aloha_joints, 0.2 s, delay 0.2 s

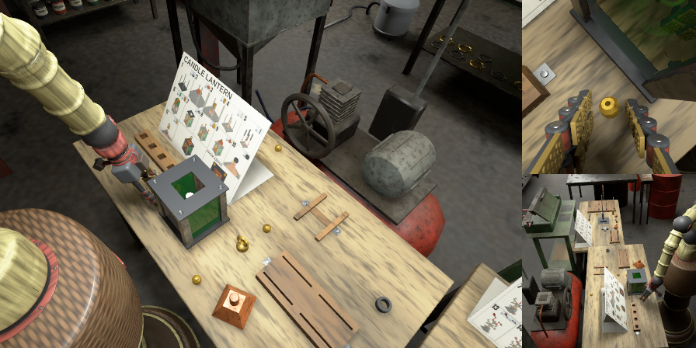R joints -30 -8 96 72 -47 24 124, 409 121 39, 19 -24 -95, -77 -64 1, 38. Torso joints 361. Camera 139 -424 863, 51 34 -79, 61 -79 6
[-0.521, -0.137, 1.679, 1.254, -0.825, 0.426, 2.165, 0.29, 0.361]

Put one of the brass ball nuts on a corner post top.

[-0.513, -0.111, 1.686, 1.236, -0.863, 0.412, 2.198, 0.29, 0.361]
